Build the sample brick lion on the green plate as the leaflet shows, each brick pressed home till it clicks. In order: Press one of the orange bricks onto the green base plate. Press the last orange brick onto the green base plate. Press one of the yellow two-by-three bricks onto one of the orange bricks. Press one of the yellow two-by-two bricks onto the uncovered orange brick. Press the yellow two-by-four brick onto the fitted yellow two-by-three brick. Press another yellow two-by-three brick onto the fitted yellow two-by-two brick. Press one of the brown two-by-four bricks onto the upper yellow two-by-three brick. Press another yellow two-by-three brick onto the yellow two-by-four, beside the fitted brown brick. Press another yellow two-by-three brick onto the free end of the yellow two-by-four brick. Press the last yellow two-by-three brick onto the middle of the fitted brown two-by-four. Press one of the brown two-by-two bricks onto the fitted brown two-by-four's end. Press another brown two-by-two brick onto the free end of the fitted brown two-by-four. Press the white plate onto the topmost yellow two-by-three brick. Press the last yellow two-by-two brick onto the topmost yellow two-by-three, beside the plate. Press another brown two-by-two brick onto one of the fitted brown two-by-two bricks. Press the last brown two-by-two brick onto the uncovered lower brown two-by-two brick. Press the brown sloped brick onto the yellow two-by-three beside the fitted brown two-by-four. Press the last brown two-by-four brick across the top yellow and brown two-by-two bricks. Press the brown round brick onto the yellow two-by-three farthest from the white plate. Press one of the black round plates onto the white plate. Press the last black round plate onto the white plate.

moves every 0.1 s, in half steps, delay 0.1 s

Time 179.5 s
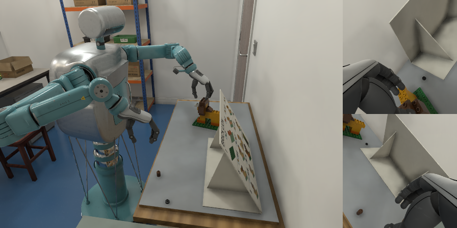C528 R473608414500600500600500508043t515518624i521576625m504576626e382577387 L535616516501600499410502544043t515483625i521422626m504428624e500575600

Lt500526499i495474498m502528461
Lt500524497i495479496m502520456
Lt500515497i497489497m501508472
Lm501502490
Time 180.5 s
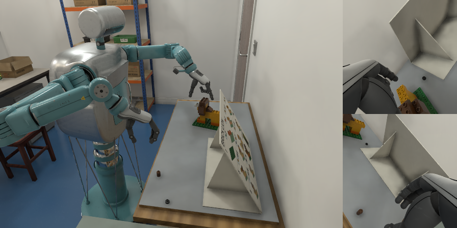C528 R473608414500600500600500508043t515518624i521576625m504576626e382577387 L535616516501600499410502543071t515512623i515395624m506457574e500576600

L474548471494482502500t500485498i500516496
L471552469491472505500t500489493i500512489
L466560467489462506500t500490486i501511484
L463566461487456504500t501490485i501510488
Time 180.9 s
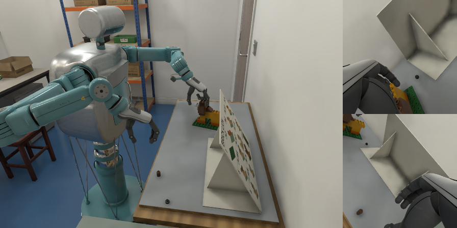C528 R473608414500600500600500508043t515518624i521576625m504576626e382577387 L528628509499600493403501525038t515491617i516419614m506457574e501583592

L463566461486456502500t501489489i501510494e500550448
L466560467486460502500t501487495i501509499e497546451
L469552470490472501500t501490498i501505500e495540458
L475544474494484500500t500497499i500504499
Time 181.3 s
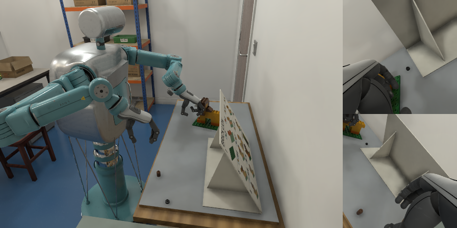C528 R473608413500600500600500508043t515518624i521576625m504576626e382577387 L522640502500599484400500499020t516478607i517430608m506457574e500593582

L484526484498492501500i500502500
Lt500501500
Lt501498500
Li500503499m500500499
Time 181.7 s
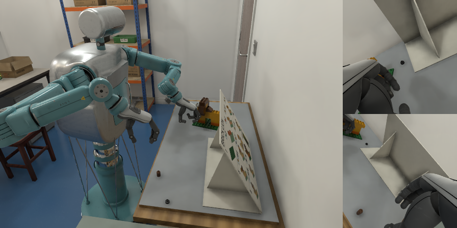C528 R473608413500600500600500508043t515518624i521576625m504576626e382577387 L519645499501599483400500494018t517477606i517432608m506457574e500596579

Lt500498500i500500499m500499500 B500499499
Li500499500m500500501 B498492494
Lm500500501 B495480484
B491467474
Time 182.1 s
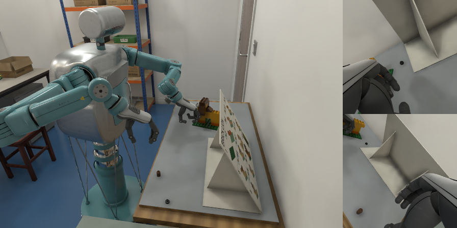C528 R471608411500600500600500507043t515518624i521576625m504576626e377577384 L518645496500598482400500495015t517474606i517432608m506456574e499596573

B488455465
B485447459
B484444456
B484445456
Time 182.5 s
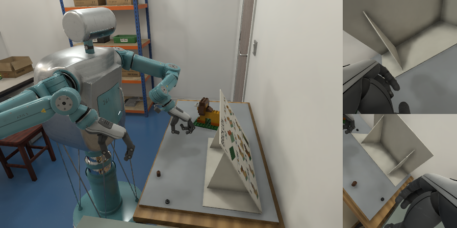C528 R448608384500600500600500496043t515518624i521576625m504576626e350577367 L505645463499598483400500507015t517474606i517432608m506457575e494596540

B486449459
B488456465
B491467474
B495481484
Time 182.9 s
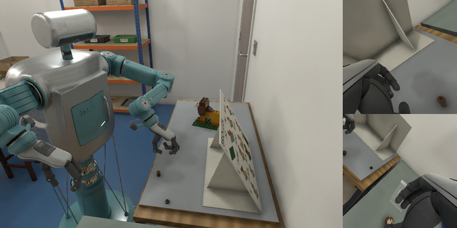C528 R420609359501600500599499484043t515518624i521576625m504576626e324577355 L486644431497599483402500518015t517474606i517432608m506457575e486596511

hold
L505502504
hold
hold
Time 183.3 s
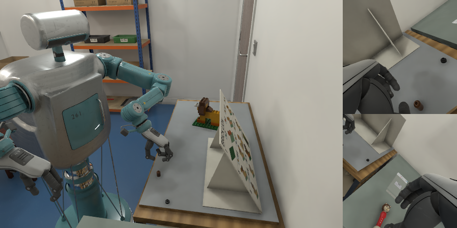C528 R417608357500600500598500482043t515518624i521576625m504576626e323577354 L484645427496598483402500520015t517474606i517432608m506457575e486596509

hold
hold
hold
L500480500
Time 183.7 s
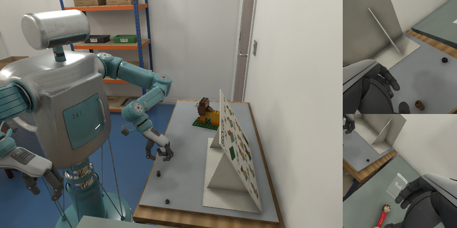C528 R417608356500600500598500482043t515518624i521576625m504576626e323577354 L484645427496598483402500520015t517474606i517432608m506457575e486596509

L500466500
L498486501
L499520503
L501534502
